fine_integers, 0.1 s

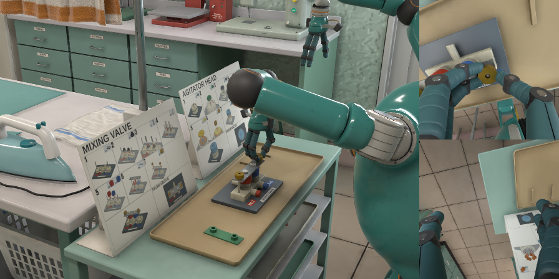R 453 -274 323, 0 0 -100, 0 100 0, 126, tips 0 -75 146, 12 74 147, -12 74 147. L 427 120 104, 2 3 -100, -22 -97 -3, 15, tips 0 16 144, 12 -16 145, -12 -16 146. Base. Camera -342 1385 798, 55 -73 -40, -80 -61 0
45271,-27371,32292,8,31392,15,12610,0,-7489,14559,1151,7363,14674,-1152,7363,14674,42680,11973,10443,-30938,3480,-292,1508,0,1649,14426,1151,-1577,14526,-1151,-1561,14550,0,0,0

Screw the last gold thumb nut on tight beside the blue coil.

45270,-27315,32351,8,31389,9,12610,0,-7487,14559,1152,7361,14675,-1151,7361,14675,42791,12166,10543,-29213,10730,-482,8,0,-532,13338,1151,-97,13936,-1152,118,13859,-1,4,0
